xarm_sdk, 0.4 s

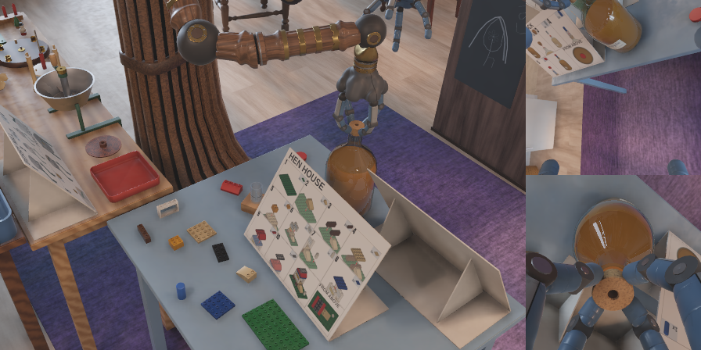R 734 -151 301, -1 0 -100, 88 -47 -1, 34, tips 0 -27 178, 27 0 178, 0 26 178, -27 0 178. L 625 255 382, 27 -74 -61, -96 -26 -11, 195, tips 0 110 179, 110 0 179, 0 -110 179, -110 0 179. Base. Camera 1307 -1379 1257, -45 61 -65, 81 59 0
right.set_servo_cartesian([734.0, -151.3, 301.2, -179.6, 0.1, 61.7])
right.set_gripper_position(146)
right.move_thumb(0.0, -27.4, 177.5)
right.move_index(26.7, -0.3, 178.0)
right.move_middle(0.0, 25.8, 177.8)
right.move_ring(-26.6, -0.2, 178.0)
left.set_servo_cartesian([625.1, 254.9, 381.9, -170.0, -51.7, -82.5])
left.set_gripper_position(850)
left.move_thumb(0.0, 109.8, 178.8)
left.move_index(109.9, 0.0, 178.8)
left.move_middle(0.0, -109.9, 178.8)
left.move_ring(-109.9, 0.0, 178.8)
base.move(0.0, 0.0, 0.0)

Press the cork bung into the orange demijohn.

right.set_servo_cartesian([734.4, -151.3, 290.8, -179.6, 0.1, 61.7])
right.set_gripper_position(81)
right.move_thumb(0.0, 2.3, 158.8)
right.move_index(-16.0, 1.0, 147.2)
right.move_middle(-1.3, -15.2, 148.7)
right.move_ring(15.7, -2.3, 148.9)
left.set_servo_cartesian([625.2, 255.0, 381.9, -170.0, -51.7, -82.5])
